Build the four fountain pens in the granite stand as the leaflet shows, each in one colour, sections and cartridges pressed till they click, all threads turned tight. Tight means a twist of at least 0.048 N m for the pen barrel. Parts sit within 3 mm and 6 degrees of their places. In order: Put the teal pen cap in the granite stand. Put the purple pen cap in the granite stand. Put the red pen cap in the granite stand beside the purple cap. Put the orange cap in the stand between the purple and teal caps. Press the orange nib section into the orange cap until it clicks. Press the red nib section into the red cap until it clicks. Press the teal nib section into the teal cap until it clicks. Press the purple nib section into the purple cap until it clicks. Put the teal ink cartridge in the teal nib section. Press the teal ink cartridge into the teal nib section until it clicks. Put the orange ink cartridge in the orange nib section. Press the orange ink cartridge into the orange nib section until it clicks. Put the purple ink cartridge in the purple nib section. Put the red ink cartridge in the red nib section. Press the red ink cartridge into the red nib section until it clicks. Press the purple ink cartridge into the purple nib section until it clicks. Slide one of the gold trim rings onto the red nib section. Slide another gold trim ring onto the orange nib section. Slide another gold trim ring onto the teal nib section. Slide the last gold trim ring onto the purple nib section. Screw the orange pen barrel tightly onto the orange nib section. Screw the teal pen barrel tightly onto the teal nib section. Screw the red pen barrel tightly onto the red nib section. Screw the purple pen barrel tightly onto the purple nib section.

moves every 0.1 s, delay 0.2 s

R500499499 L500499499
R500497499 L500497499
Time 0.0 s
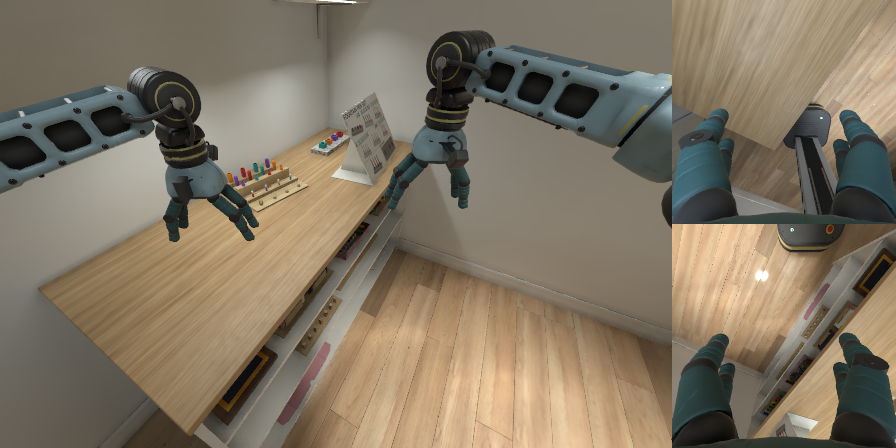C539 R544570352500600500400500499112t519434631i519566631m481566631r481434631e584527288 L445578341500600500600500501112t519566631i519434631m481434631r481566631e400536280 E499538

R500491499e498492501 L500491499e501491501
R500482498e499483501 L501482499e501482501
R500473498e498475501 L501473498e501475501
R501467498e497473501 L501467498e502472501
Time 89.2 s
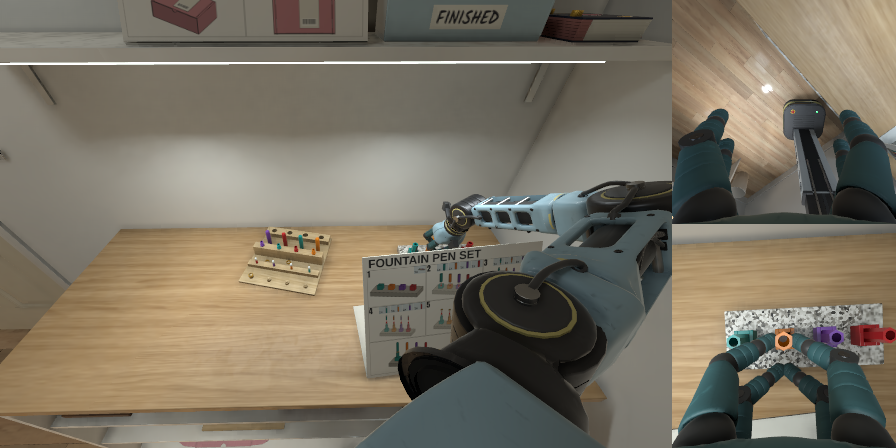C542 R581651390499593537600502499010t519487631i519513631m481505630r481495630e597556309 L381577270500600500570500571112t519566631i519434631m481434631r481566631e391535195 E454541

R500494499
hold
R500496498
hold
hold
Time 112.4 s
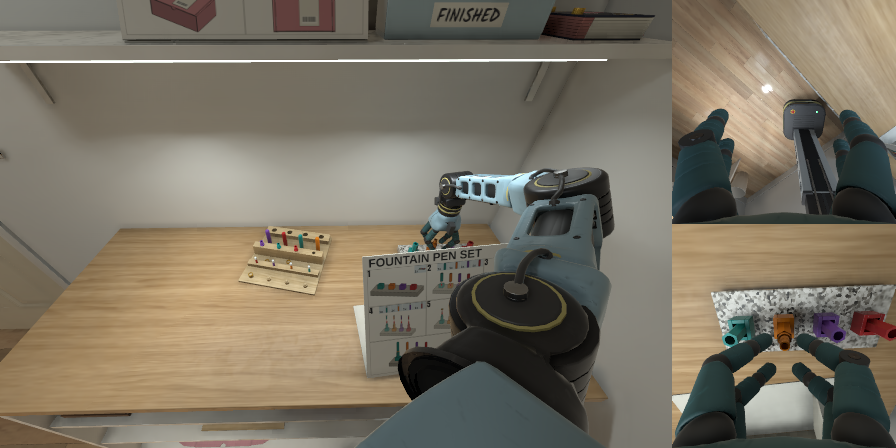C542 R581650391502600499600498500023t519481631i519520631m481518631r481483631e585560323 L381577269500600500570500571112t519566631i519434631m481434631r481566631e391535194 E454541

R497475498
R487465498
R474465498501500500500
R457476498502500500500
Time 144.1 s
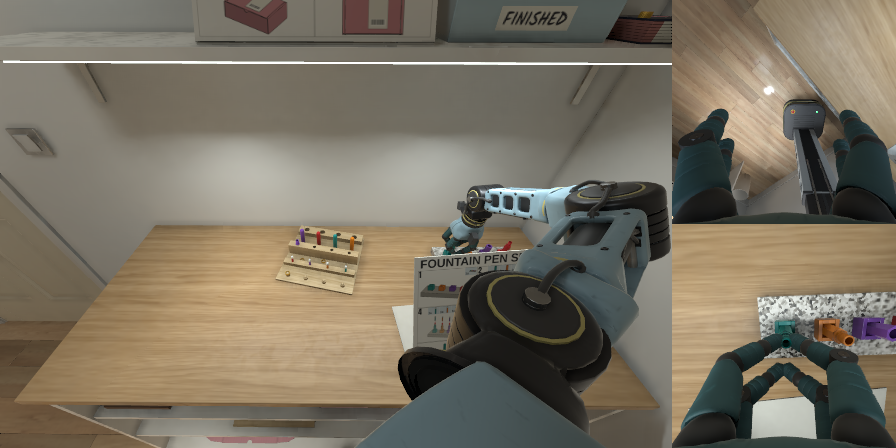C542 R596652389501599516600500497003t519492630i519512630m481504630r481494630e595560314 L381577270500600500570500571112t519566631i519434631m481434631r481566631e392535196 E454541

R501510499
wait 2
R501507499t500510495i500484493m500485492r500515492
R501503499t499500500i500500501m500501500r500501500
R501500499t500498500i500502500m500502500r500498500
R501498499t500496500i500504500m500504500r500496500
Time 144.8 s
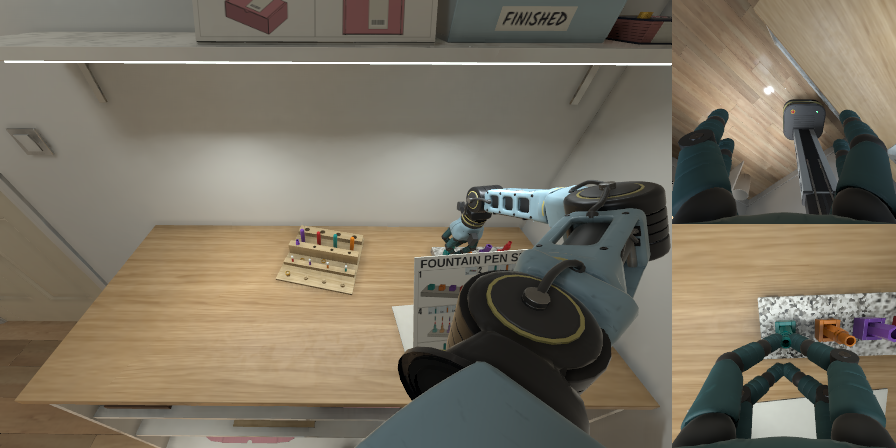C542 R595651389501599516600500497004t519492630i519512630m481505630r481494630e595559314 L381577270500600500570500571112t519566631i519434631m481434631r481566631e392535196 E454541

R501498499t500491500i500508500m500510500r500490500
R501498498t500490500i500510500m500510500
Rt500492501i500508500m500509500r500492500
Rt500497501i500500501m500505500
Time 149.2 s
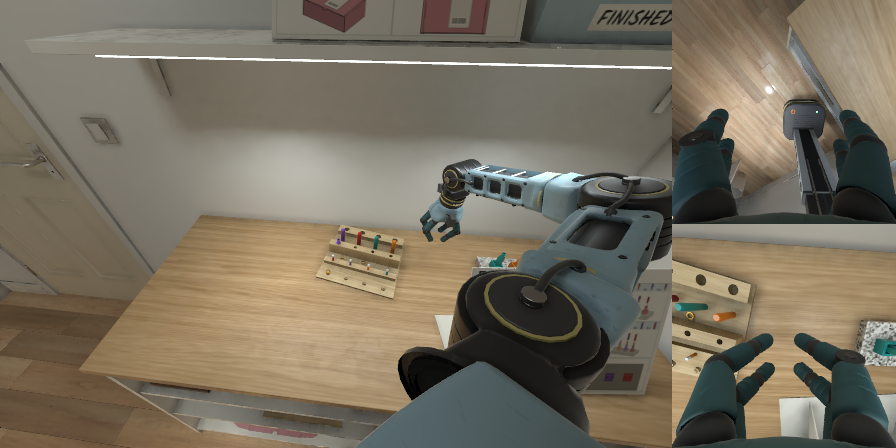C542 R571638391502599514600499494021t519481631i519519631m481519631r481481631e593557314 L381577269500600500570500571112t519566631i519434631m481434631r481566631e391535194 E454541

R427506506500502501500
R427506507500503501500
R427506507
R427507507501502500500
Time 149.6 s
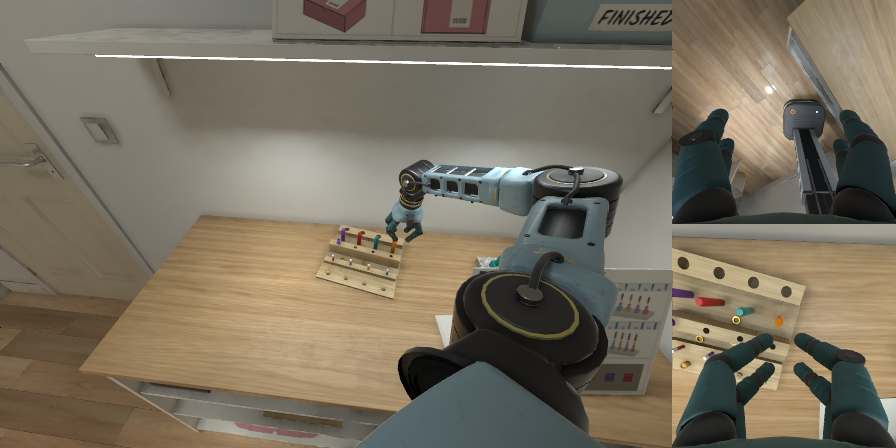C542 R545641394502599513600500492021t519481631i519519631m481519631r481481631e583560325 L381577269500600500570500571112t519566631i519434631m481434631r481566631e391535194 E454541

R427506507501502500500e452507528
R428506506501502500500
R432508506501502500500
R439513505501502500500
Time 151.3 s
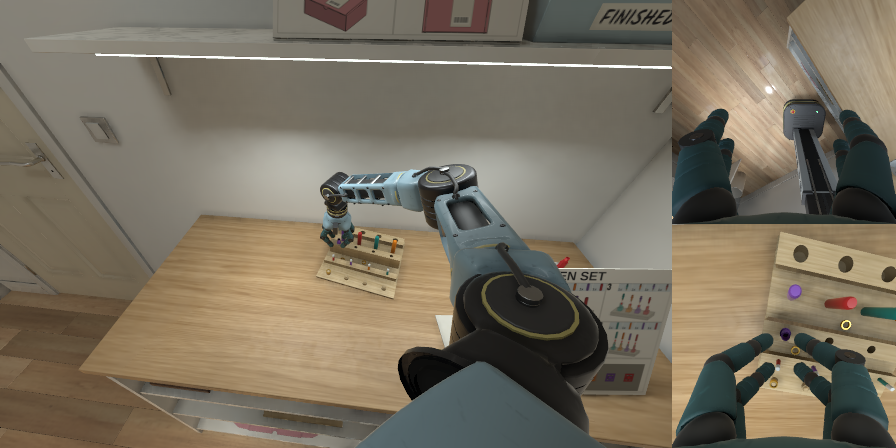C542 R503652399502599513599500487021t519481631i519519631m481519631r481481631e551568339 L382577269500600500570500571112t519566631i519434631m481434631r481566631e391535194 E454541

hold
hold
R500508499
R500517499t500505500i500494500m500496500r500506500
R500516499
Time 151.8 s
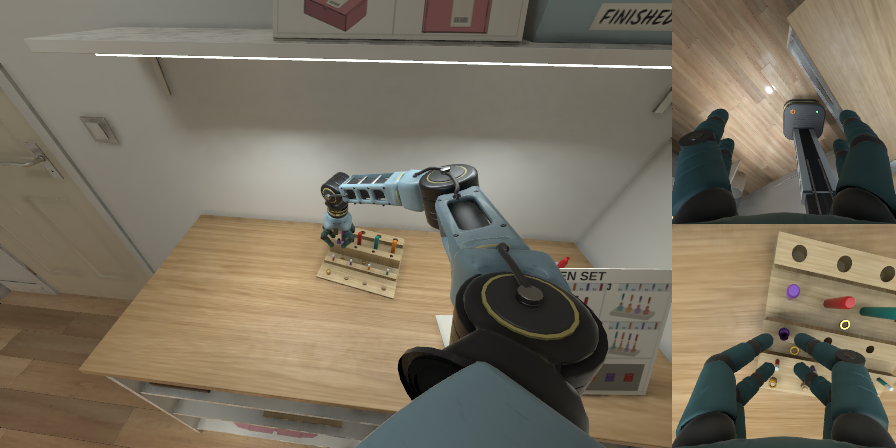C542 R504653399502599513599500487021t519481631i519519631m481519631r481481631e551568339 L382577269500600500570500571112t519566631i519434631m481434631r481566631e391535194 E454541

Rt500505500i500494500r500506500
Rt500505500i500494500m500496501r500506500
R501499498t500505500i500494500m500496501r500506500
Rt500505500i500494500m500495500r500506500
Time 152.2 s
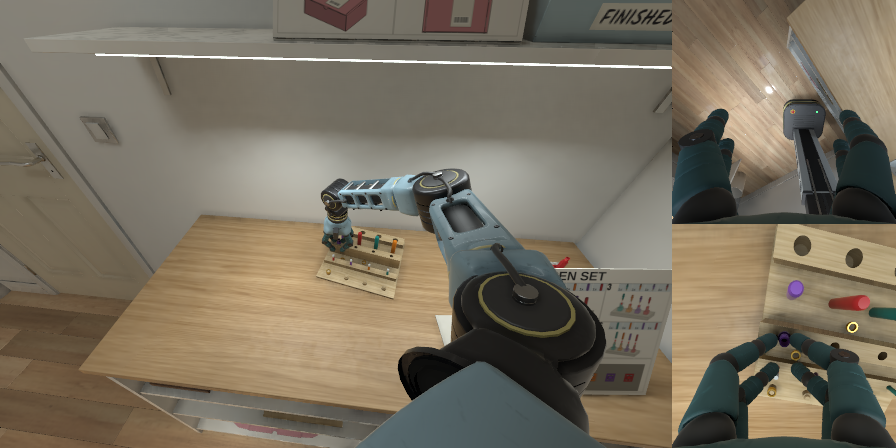C542 R504657399502599513599500487008t519488631i519512632m481514631r481488631e549570339 L382577269500600500570500571112t519566631i519434631m481434631r481566631e392535194 E454541

Rt500500499i500499500m500494500r500506500
Ri500499499m500494500r500505500
Rm500494500
Rt500502500i500495498m500498499r500502499
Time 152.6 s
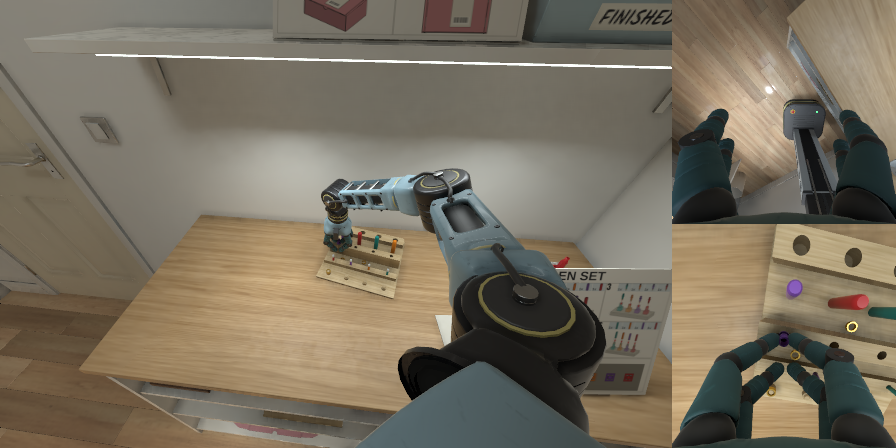C542 R504657399502599513599500487008t519488631i519512632m481509631r481494632e549570339 L382577269500600500570500571112t519566631i519434631m481434631r481566631e391535194 E454541

Rt500505499i500490497m500494497r500507497
Rt500509497i500486494m500490494r500512494
Ri500486494m500489494r500512494
Rt500509496
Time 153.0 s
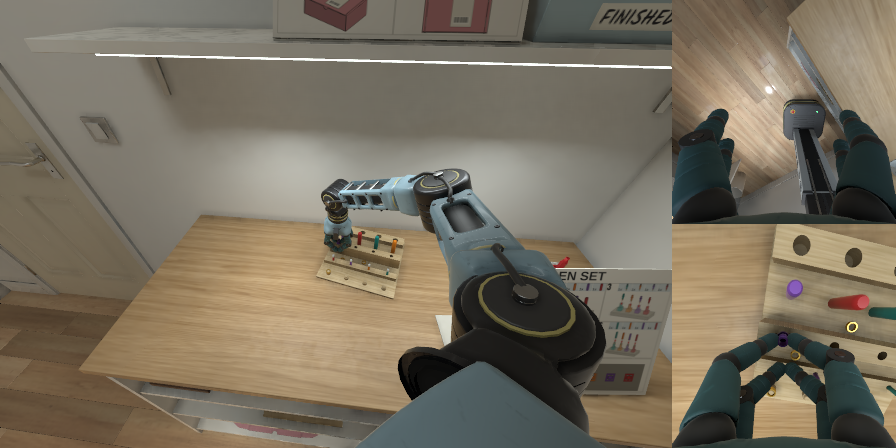C542 R504657398502599513599500487006t519488631i519510632m481507631r481495631e549570339 L382577269500600500570500571112t519566631i519434631m481434631r481566631e391535194 E454541

hold
hold
R500488499t500508497
R500476499
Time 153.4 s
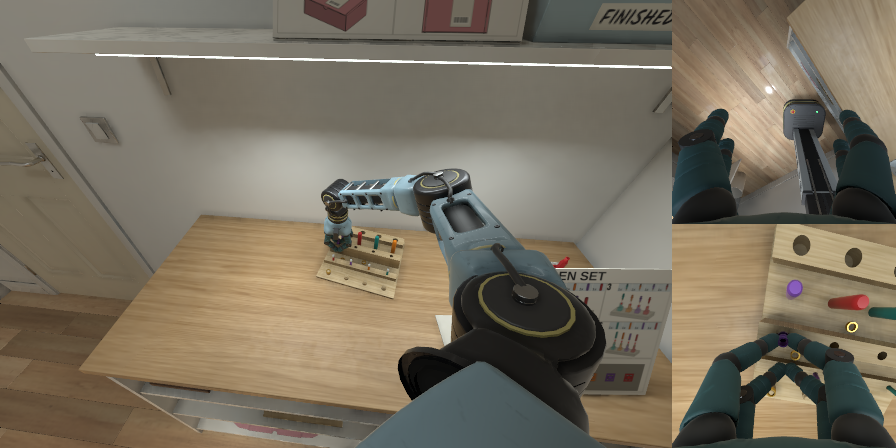C542 R504657398502599513599500487005t519489631i519510632m481507630r481496631e549570339 L382577269500600500570500571112t519566631i519434631m481434631r481566631e391535194 E454541

R500463499
R500458498
R500458498
R501464498
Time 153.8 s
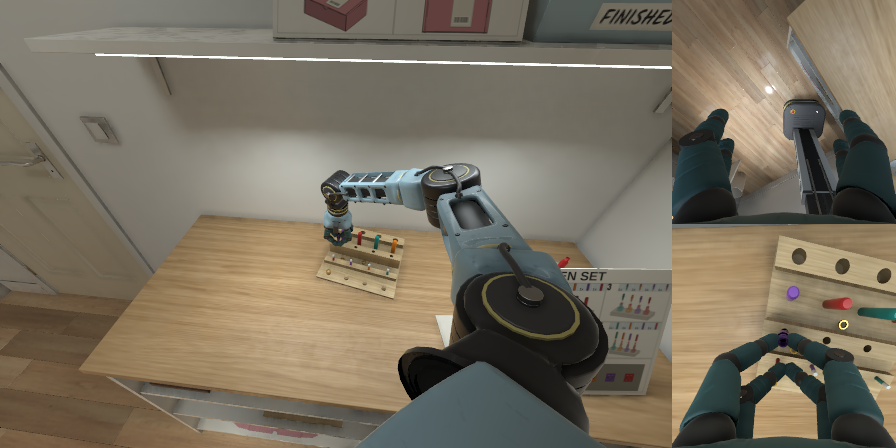C542 R503645399502599514599500487005t519489631i519510632m481507630r481496631e553566339 L382577269500600500570500571112t519566631i519434631m481434631r481566631e391535194 E454541

R500476499
hold
hold
hold
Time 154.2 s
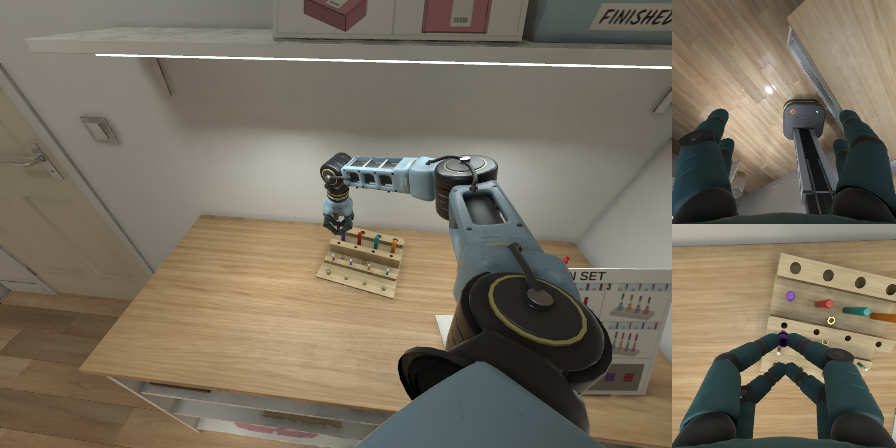C542 R503638399502599514599500487005t519489631i519510632m481507630r481496631e555563339 L382577269500600500570500571112t519566631i519434631m481434631r481566631e391535194 E454541

B499499499
R501499498 B493494495
B482486487
B471476479
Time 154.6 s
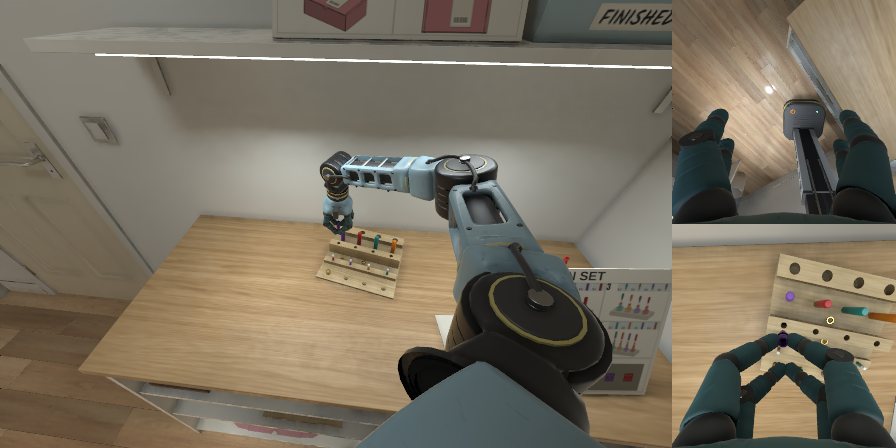C542 R504638398502599513599499487005t519489631i519510632m481507630r481496631e557563339 L382577269500600500570500571112t519566631i519434631m481434631r481566631e393535194 E454541

B462469473
B457465469
B457466469
B462470473
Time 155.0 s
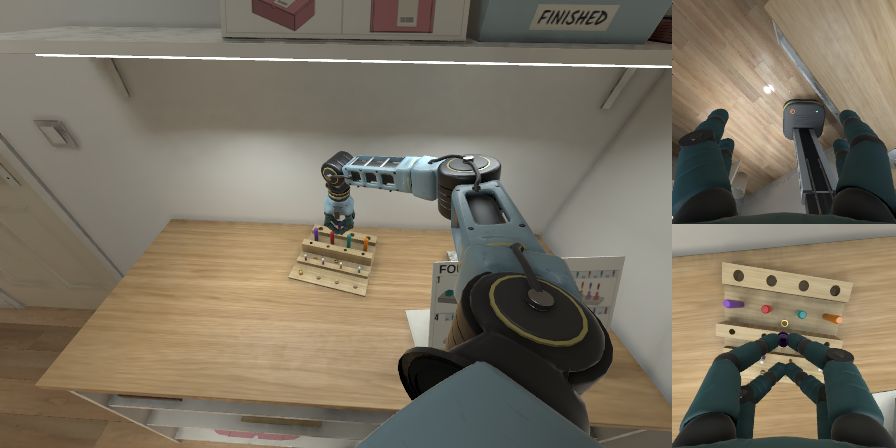C542 R504638398502599513599500487005t519489631i519510632m481507630r481496631e557563338 L382576269500600500570500571112t519566631i519434631m481434631r481566631e392534193 E454541

B472478480
B484487488
hold
hold
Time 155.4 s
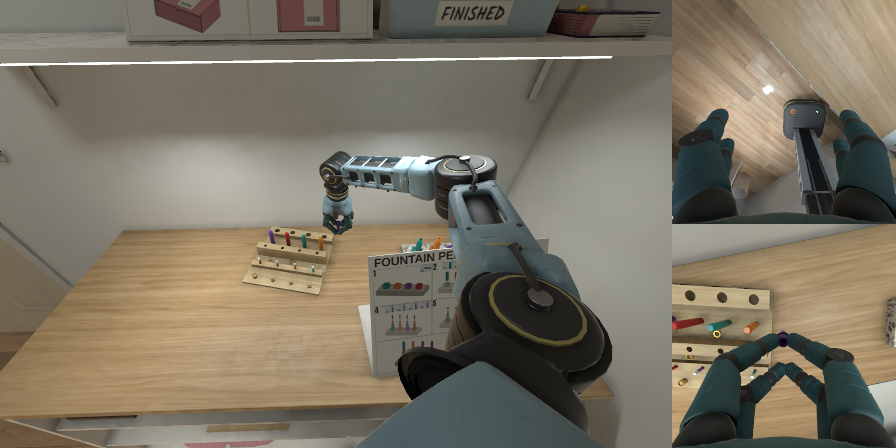C542 R502638399501599513599500487005t519489631i519510632m481507630r481496631e552563339 L380576269500600500570501571112t519566631i519434631m481434631r481566631e389535194 E454541

hold
hold
hold
hold
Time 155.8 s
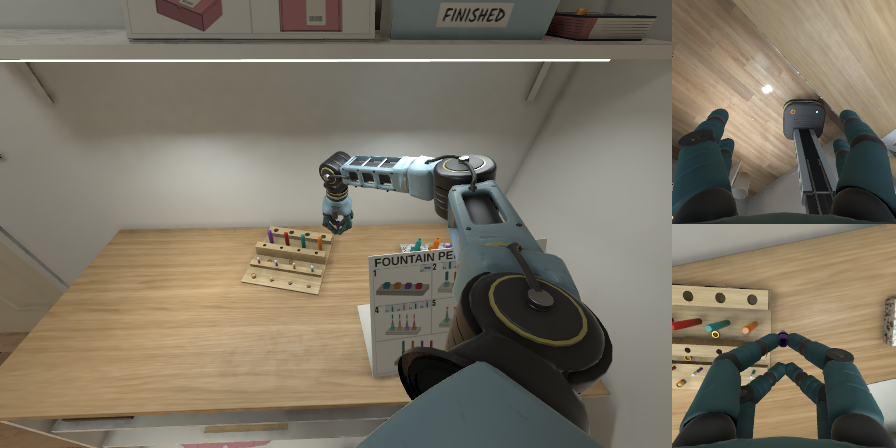C542 R504638398502599513599499487005t519489631i519510632m481507630r481496631e557563339 L382577269500600500570500571112t519566631i519434631m481434631r481566631e393535194 E454541

hold
hold
hold
hold
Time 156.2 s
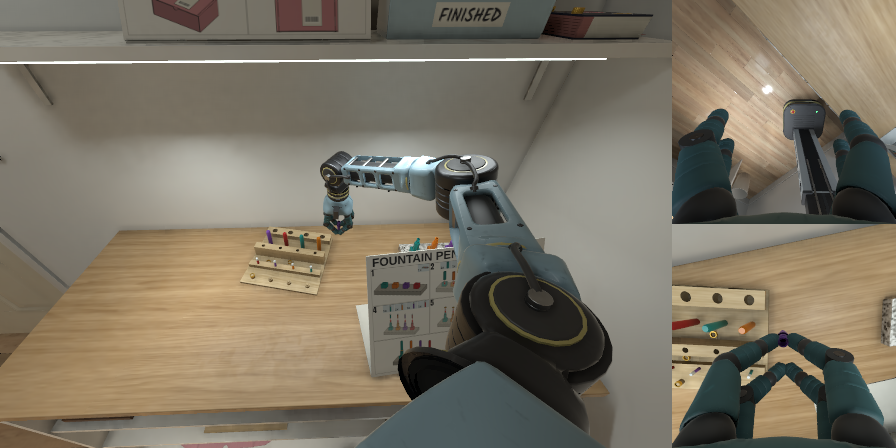C542 R503638399502599513599500487005t519489631i519510632m481507630r481496631e555563339 L382576269500600500570500571112t519566631i519434631m481434631r481566631e391535194 E454541

hold
hold
R510491498
R522485497
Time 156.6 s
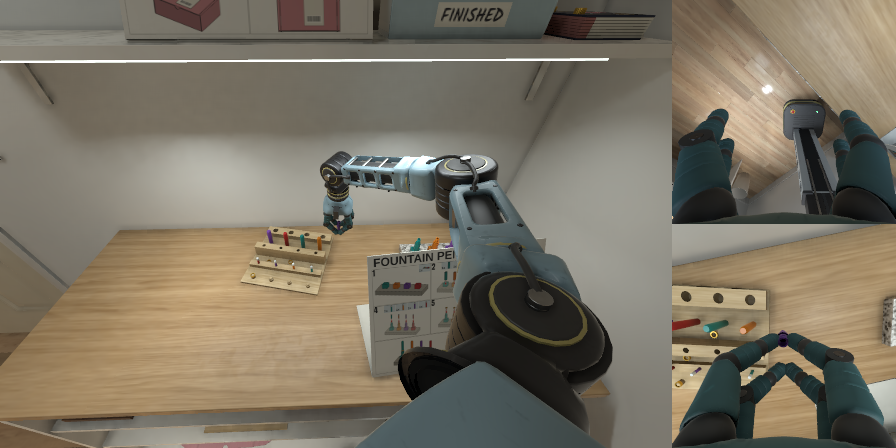C542 R504638398502599513599500487005t519489631i519510632m481507630r481496631e555563339 L382576269500600500570500571112t519566631i519434631m481434631r481566631e391535194 E454541

R542485496
R559491495
R571495494
R574497494
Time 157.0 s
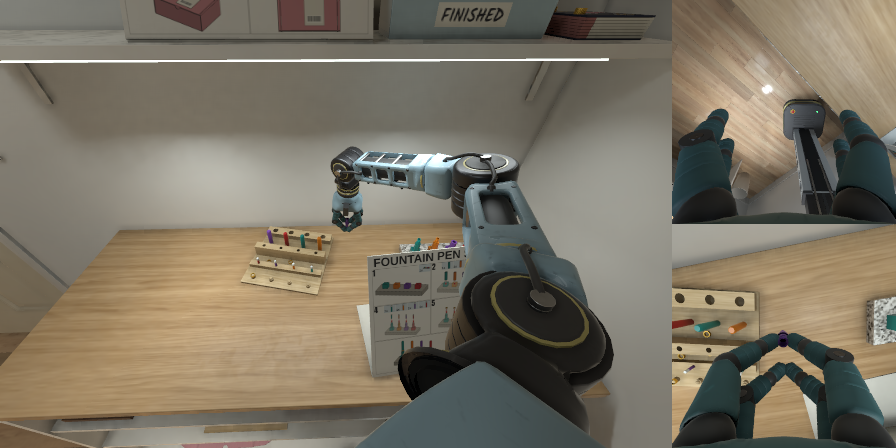C542 R516634398502599514599500487005t519489631i519510632m481507630r481496631e566561335 L382577269500600500570500571112t519566631i519434631m481434631r481566631e392535194 E454541

R574498494
R573498494
R574498494
R574497493
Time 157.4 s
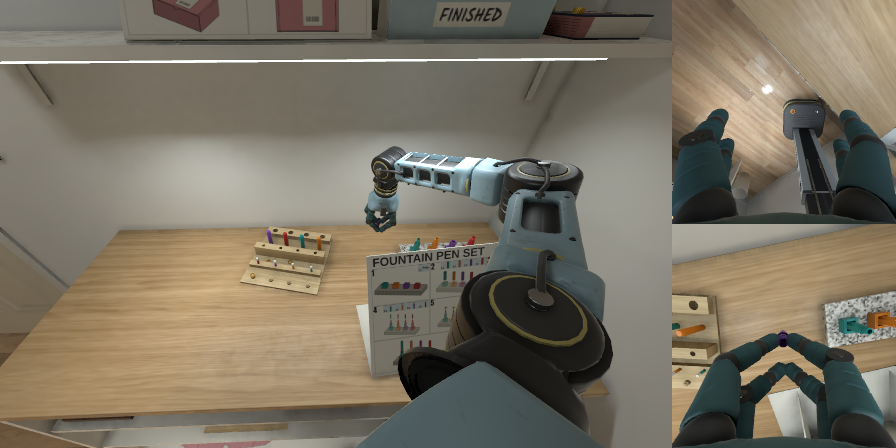C542 R541633396501599514599500487005t519489631i519510632m481507630r481496631e581560326 L382576269500600500570500571112t519566631i519434631m481434631r481566631e391535194 E454541

R574497493
R574497494e522498477
R574497494e519499479
R574498494e515500482
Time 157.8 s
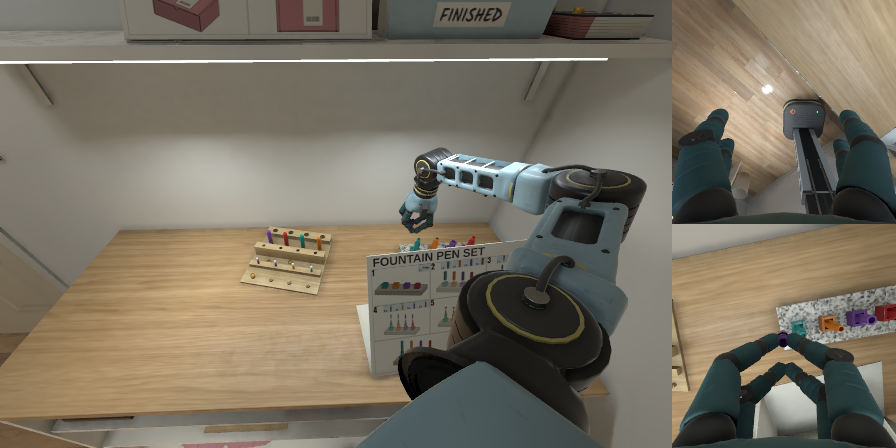C542 R567633394501599513599500487005t519489631i519510632m481507630r481496631e591558317 L381576269500600500570500571112t519566631i519434631m481434631r481566631e391535194 E454541

R571501494e511500486
R564506495e506501493
R545515496e501502500
R525522497e497504504 Le500499501
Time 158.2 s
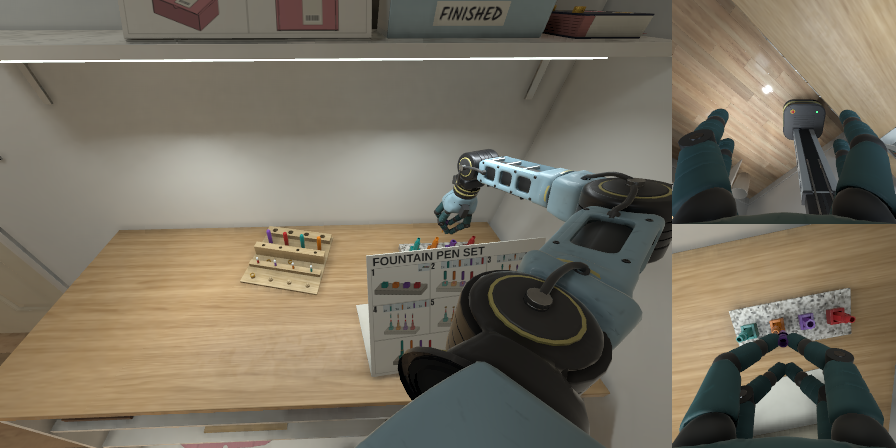C542 R591633393501599513599501487005t519489631i519510632m481507630r481496631e595558311 L381576269500600500570500571112t519566631i519434631m481434631r481566631e391535195 E454541

R509518498
hold
hold
Rt500509496i500488495
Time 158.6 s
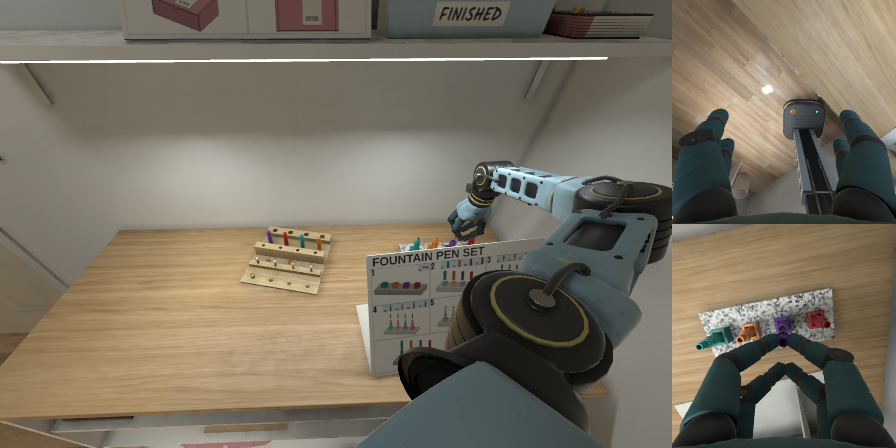C542 R598639392502599513599500487005t519489631i519510632m481507630r481496631e594559312 L381576269500600500570500571112t519566631i519434631m481434631r481566631e391535194 E454541

hold
hold
hold
hold
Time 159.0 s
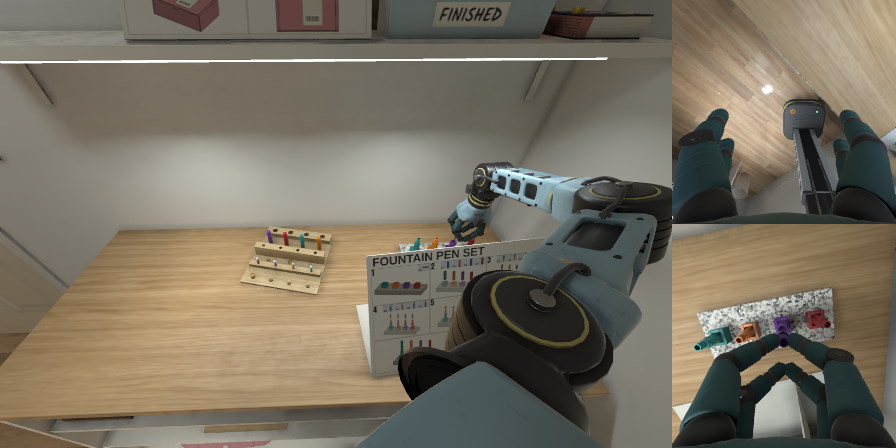C542 R598639392502599513599500487005t519489630i519510632m481507630r481496631e594559312 L381576269500600500570500571112t519566631i519434631m481434631r481566631e391535194 E454541

R499499499
hold
hold
hold
R499501498500500496500
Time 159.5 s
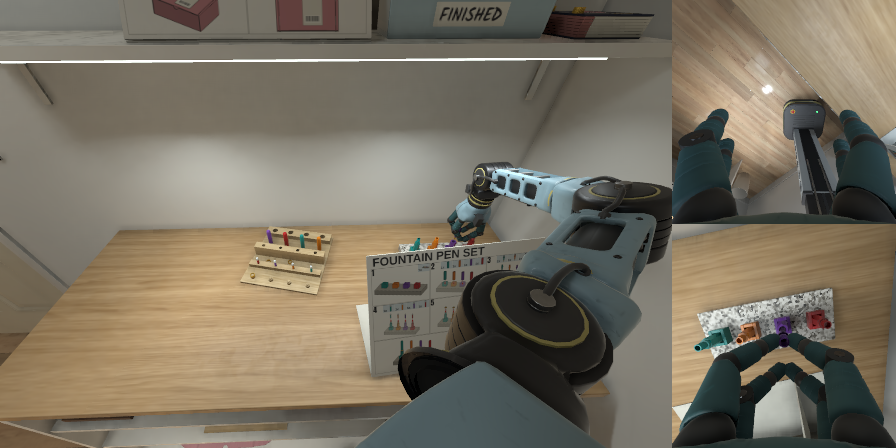C542 R598639392502599513599500487005t519489630i519510632m481507630r481496631e594559312 L381576269500600500570500571112t519566631i519434631m481434631r481566631e391535194 E454541

R498503499499500493500
R497506499
R498507499500500497500
R500509498
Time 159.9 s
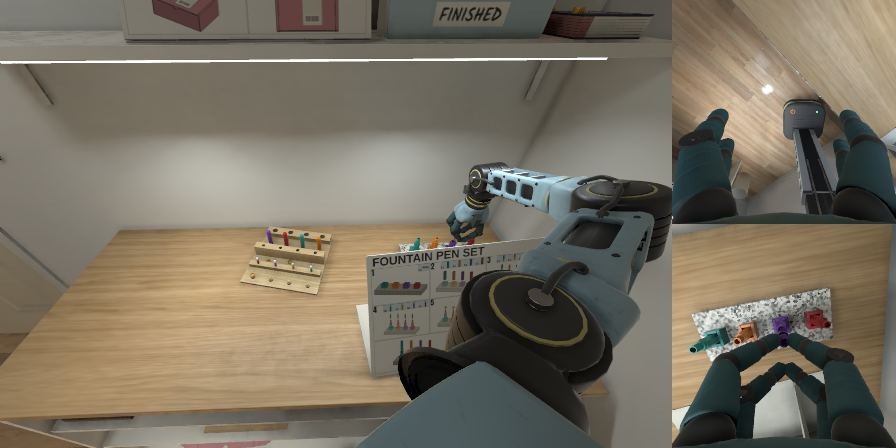C542 R597641392507599512599494487005t519489630i519510632m481507630r481496631e593559313 L381576269500600500570500571112t519566631i519434631m481434631r481566631e391535194 E454541

R500509498
R500508499
R500507499
R500508499
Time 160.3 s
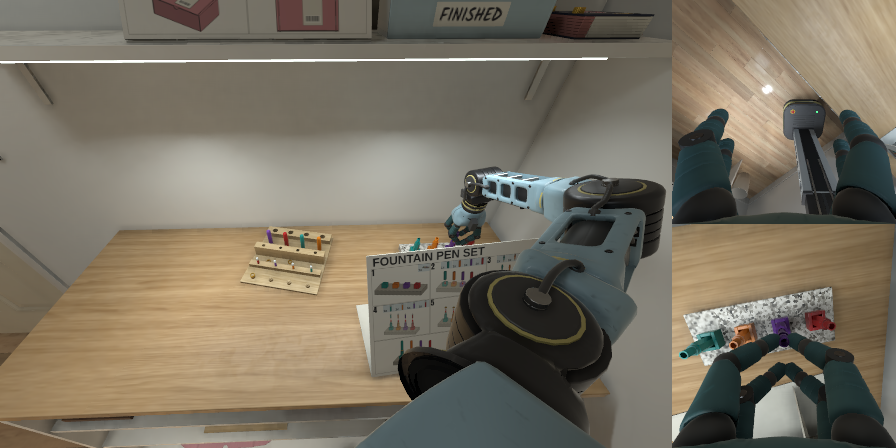C542 R597644392508599513599493487005t519489630i519510632m481507630r481496631e593559315 L381576269500600500570500571112t519566631i519434631m481434631r481566631e391535194 E454541

R500508499
R500509498
R500508498
R500505498
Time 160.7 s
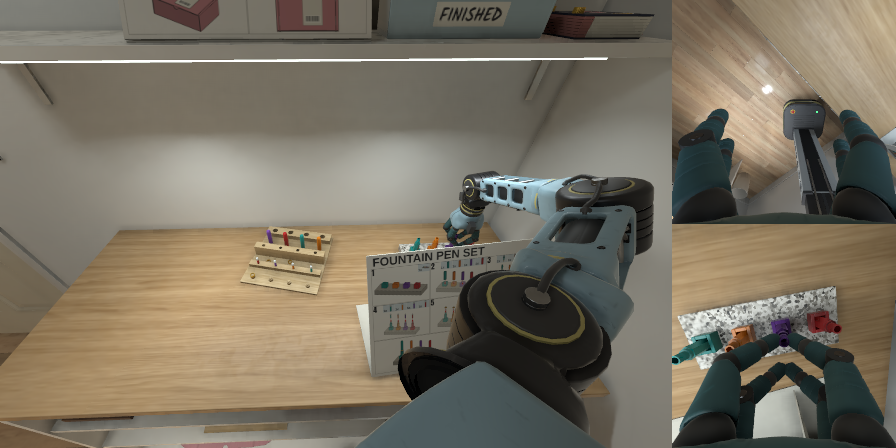C542 R597647392508599513599494487005t519489630i519510632m481507630r481496631e592559316 L381576269500600500570500571112t519566631i519434631m481434631r481566631e391535194 E454541

hold
Rt500508497i500486494
hold
hold
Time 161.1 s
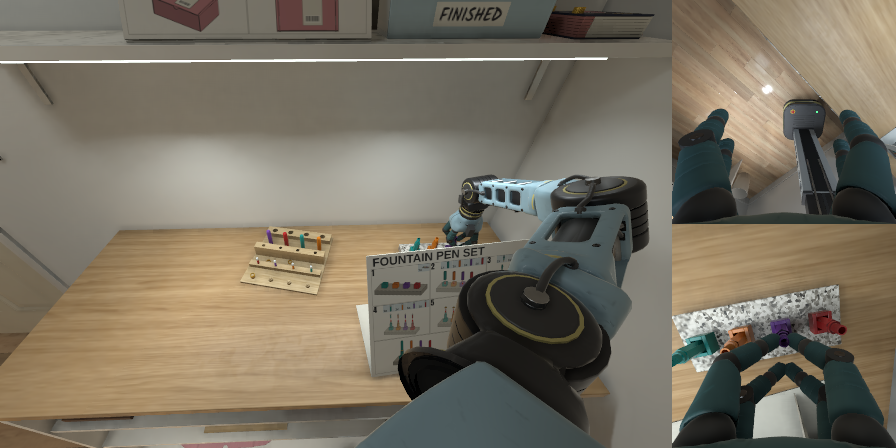C542 R597649392508599513599494487005t519489630i519510632m481507630r481496631e591560316 L381576269500600500570500571112t519566631i519434631m481434631r481566631e391535194 E454541

Rt500513494i500479489m500482490r500518489
R500500499t500519490i500469481m500473483r500527481
R500502499t500520489i500468480m500472482r500529480
R500504499i500468480
R500505499m500472482
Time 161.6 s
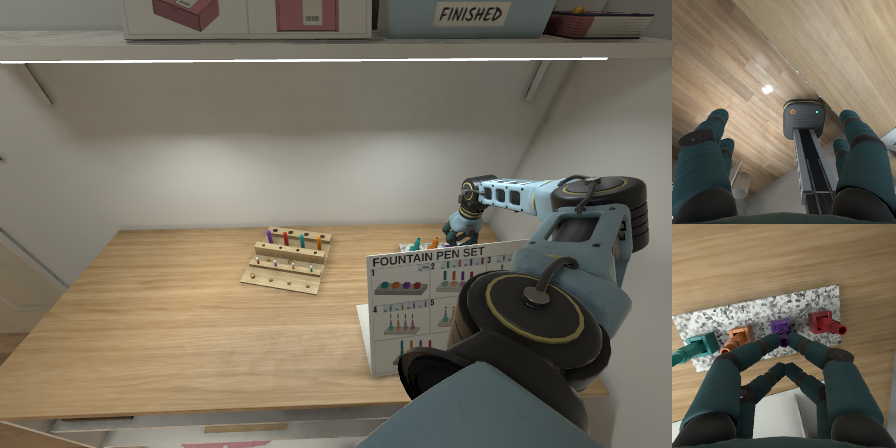C542 R597649392508599513599494487004t519490630i519510632m481507630r481497630e591560317 L381576269500600500570500571112t519566631i519434631m481434631r481566631e391535194 E454541

R500506498
R500507498
R500509499
R501510499
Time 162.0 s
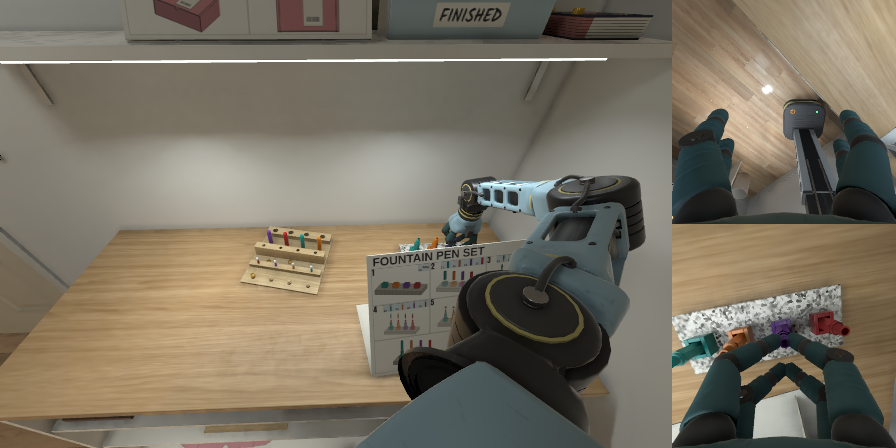C542 R597650393508599513599494487003t519491629i519510632m481507630r481497630e591560318 L381577270500600500570500571112t519566631i519434631m481434631r481566631e391535195 E454541

R501511499
R500511499t500518491i500467479
hold
hold
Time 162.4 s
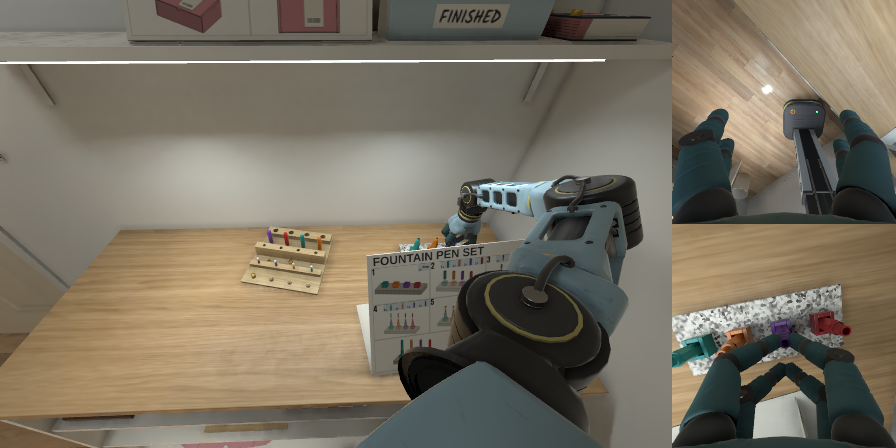C542 R598651393509599514599493486003t519491629i519510632m481507630r481497630e591560319 L381577270500600500570500571112t519566631i519434631m481434631r481566631e392535196 E454541

R501510500
hold
Rt500514494i500474486m500478487r500522486
R501507499t500505498i500491496m500492496r500508496
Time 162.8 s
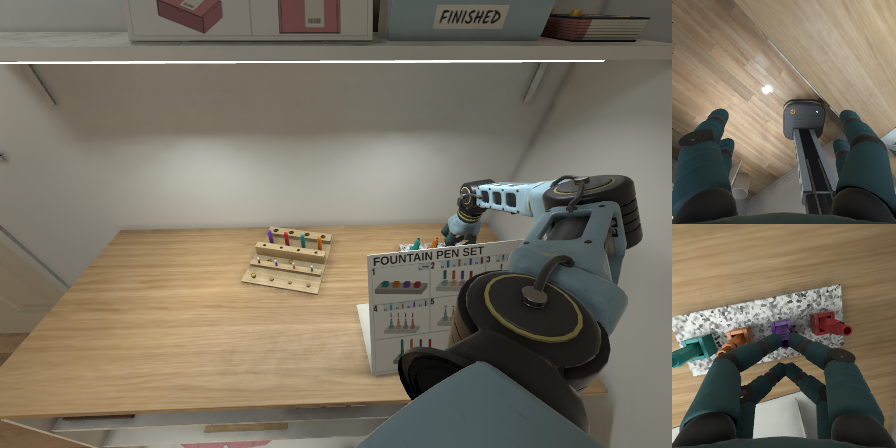C542 R598651394509598515599493486003t519491629i519510631m481507630r481497630e591560319 L381577270500600500570500571112t519566631i519434631m481434631r481566631e392535196 E454541

R501503499t500499500i500501500m500501500r500499500
R501500499t500496500i500503500m500503500r500497500
R501497499t500494500i500504500m500505500r500495500
Rt500490501i500507500m500509500r500488500
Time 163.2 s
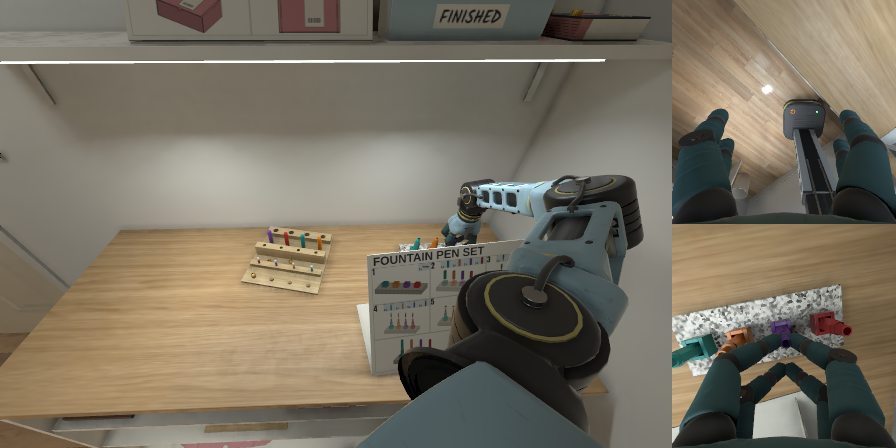C542 R597651393509599514599493487006t519491629i519512631m481508631r481495631e591560318 L381577270500600500570500571112t519566631i519434631m481434631r481566631e392535196 E454541

R500497498t499489502i500507500r500488500
Rt499494502i500504500
Rt500500501i500501500r500495500
hold
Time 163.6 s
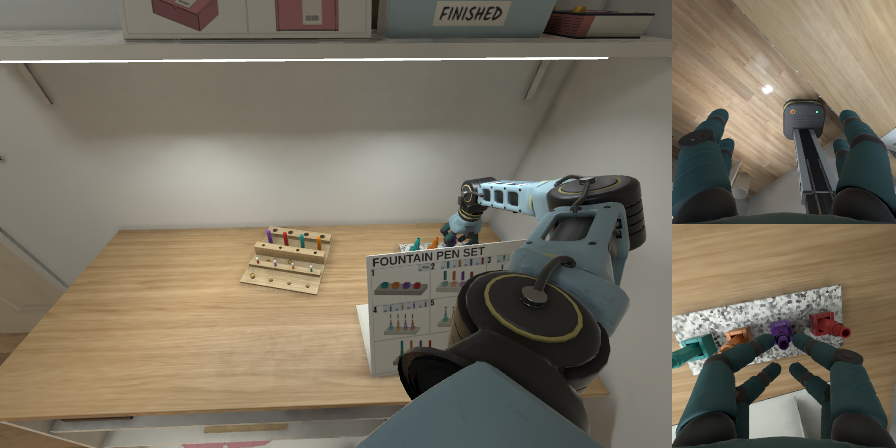C542 R597650392508599513599494487024t519479630i519519631m481517631r481484631e591560317 L381576269500600500570500571112t519566631i519434631m481434631r481566631e391535194 E454541

Rt500502500m500501500
R500499499
R500497499
R499486498t500505499i500491497m500492498r500508498
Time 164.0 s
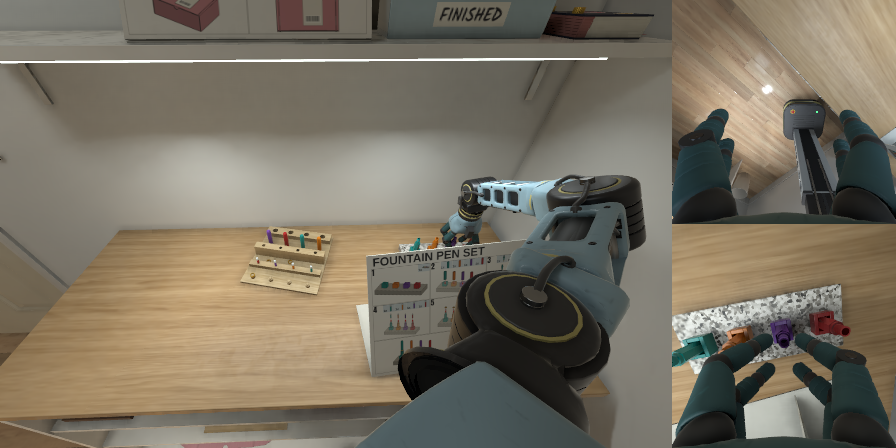C542 R597650392508599513599494487022t519481631i519519631m481518631r481482631e591560317 L381576269500600500570500571112t519566631i519434631m481434631r481566631e391535194 E454541

R497474498t500502500i500497500m500498500r500502500
R486466496499500500500t500507498i500488496m500489497r500511497
R471467494t500499501i500501501m500501501r500499501
R453479491498501501500t500499501i500503501m500503501r500497501e504498496
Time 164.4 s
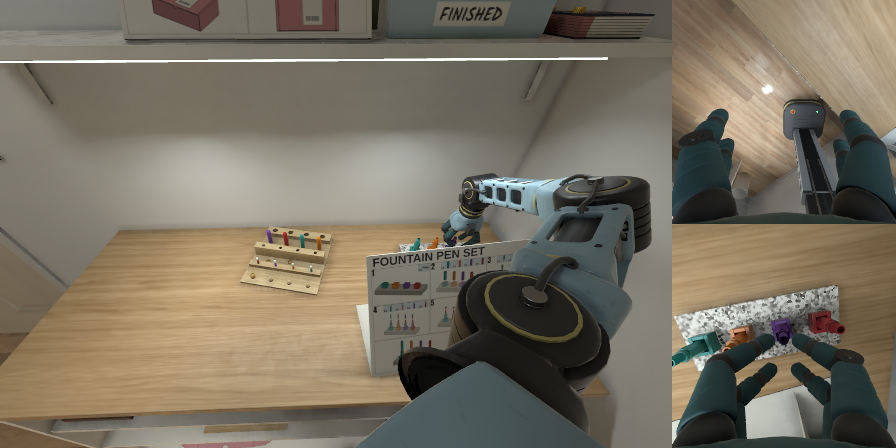C542 R596645392508599513599494487014t519484630i519514630m481514630r481486630e593558314 L381576269500600500570500571112t519566631i519434631m481434631r481566631e391535194 E454541

R440492489m500505502e499501503
R432502488498501502500e492502509
R430505488498501502500e488503514
R429506487497501502500e485504517
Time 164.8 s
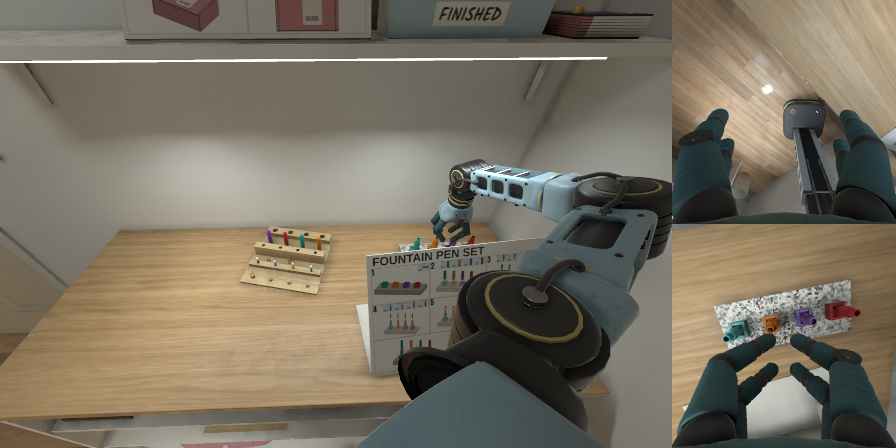C542 R580638390508599511599494486016t519484631i519516631m481515631r481484631e593558314 L381576269500600500570500571112t519566631i519434631m481434631r481566631e391534195 E454541

R430506486497501502500
R430506486
R430506487498501502500
R430507487498501502500
